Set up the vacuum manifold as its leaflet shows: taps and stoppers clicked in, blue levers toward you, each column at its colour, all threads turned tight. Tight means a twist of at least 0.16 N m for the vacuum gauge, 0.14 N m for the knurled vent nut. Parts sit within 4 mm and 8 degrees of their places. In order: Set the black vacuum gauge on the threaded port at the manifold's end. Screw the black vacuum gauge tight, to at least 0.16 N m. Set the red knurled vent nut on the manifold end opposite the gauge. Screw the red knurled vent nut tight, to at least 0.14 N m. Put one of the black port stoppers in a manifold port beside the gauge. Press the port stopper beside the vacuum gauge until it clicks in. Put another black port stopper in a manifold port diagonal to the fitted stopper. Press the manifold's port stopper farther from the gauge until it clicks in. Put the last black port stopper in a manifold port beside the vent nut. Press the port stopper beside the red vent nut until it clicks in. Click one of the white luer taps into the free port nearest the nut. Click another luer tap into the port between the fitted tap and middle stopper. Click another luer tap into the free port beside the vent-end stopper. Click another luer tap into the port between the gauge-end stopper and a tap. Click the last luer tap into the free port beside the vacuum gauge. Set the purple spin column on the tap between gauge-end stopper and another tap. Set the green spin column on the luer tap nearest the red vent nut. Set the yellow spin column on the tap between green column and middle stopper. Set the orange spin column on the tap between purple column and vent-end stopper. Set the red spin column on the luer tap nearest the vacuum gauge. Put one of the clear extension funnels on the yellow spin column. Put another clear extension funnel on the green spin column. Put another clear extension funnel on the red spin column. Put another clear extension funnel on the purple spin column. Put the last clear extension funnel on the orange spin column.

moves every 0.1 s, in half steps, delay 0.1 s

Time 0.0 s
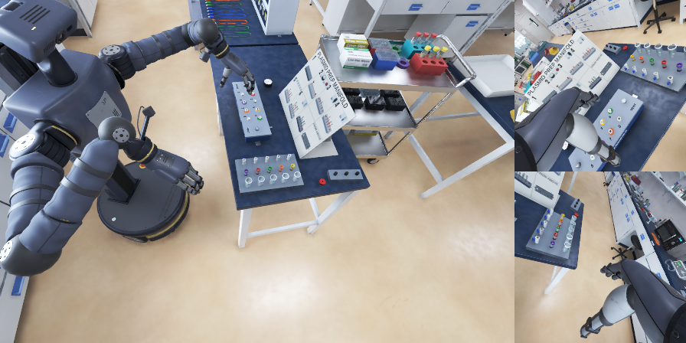C559 R460657335500600500598500481096t515488623i521606624m504606625r487607622l472604602e395639276 L495658441500600500402500519096t515512623i521394624m504394625r487393622l472396602e442649510

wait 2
Li501500500r500511501l500502501
Li502500500m501500500r500542494l502524507
Li502500500m502500500r502563467l506554496
Lr503551448l507561468
Ll505539455
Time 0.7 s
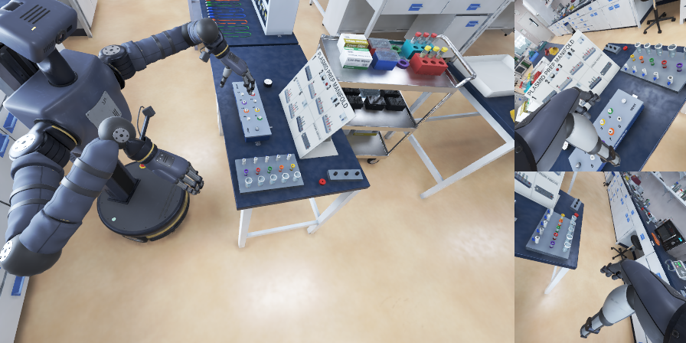C559 R460657335500600500598500481096t515488623i521606624m504606625r487607622l472604602e395639276 L495658441500600500402500519096t515512623i523395624m505394625r488450602l476438606e442649510

Ll501511465
Ll500499484
Lr500499495l500499494
L502500503
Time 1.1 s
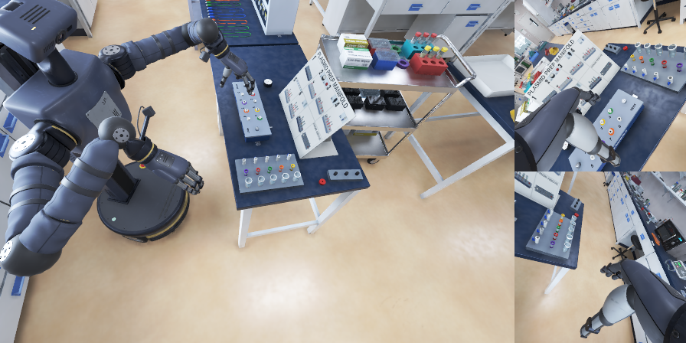C559 R460657335500600500598500481096t515488623i521606624m504606625r487607622l472604602e395639276 L495658441500600500402500519096t515512623i523394624m506394625r490461571l478462563e442649510

L515500513
L533502533500500503500e493498508
L554506557501500504500e487492515
L569508583499498506500e478490524
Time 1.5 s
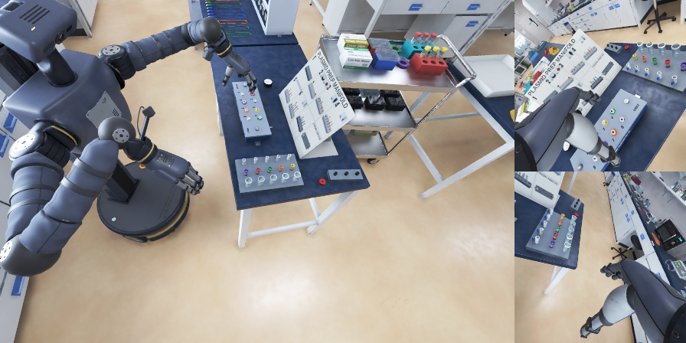C559 R460657335500600500598500481096t515488623i521606624m504606625r487607622l472604602e395639276 L500658446498600500402498519096t515512623i523394624m506394625r490460566l478461560e440648512

L578510604498496504500e475490527
L579510626500494500500e474494528
L573512638500494497500e472492526
L560516640499492496500e472494526
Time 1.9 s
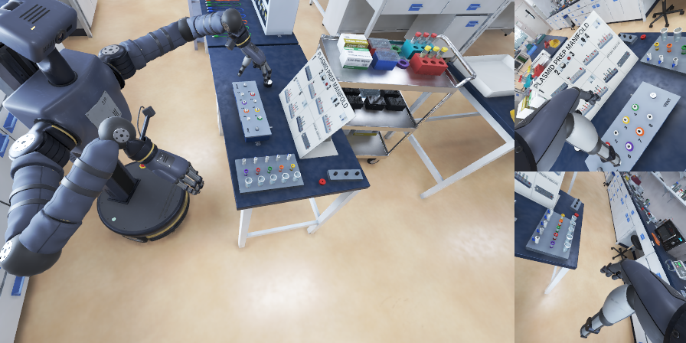C559 R460657335500600500598500481096t515488623i521606624m504606625r487607622l472604602e395639276 L514660466496600499401496516096t515512623i523394624m506394625r490460566l478461560e437647516

L546514631501492494500e473498524
L532510607502494493500e479496519
L518506572502496496500
L507502532
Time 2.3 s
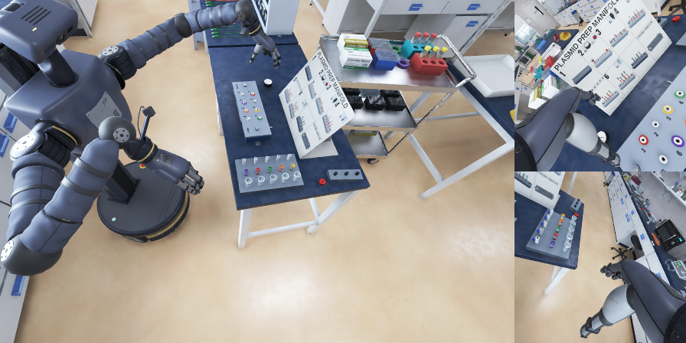C559 R460657335500600500598500481096t515488623i521606624m504606625r487607622l472604602e395639276 L525663493499600499401499512096t515512623i523394624m506394625r490460566l478461560e432646521

L502502506502498499500
hold
hold
L500500503t500499500i501502501m500501500
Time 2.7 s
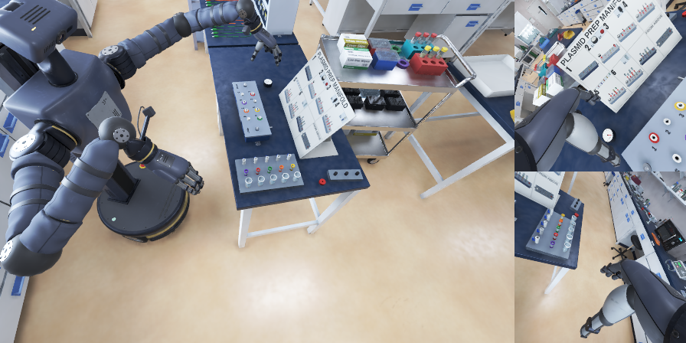C559 R460657335500600500598500481096t515488623i521606624m504606625r487607622l472604602e395639276 L526663497500600500401500510096t515512623i523394624m506394625r490460566l478461560e431646521

L502506506t500491501i501512501m500509500
L507514512t500488501i500514501m500512500
L511534521t500486501i500512500m500512500
L516554531t500489500i500509499m500512500
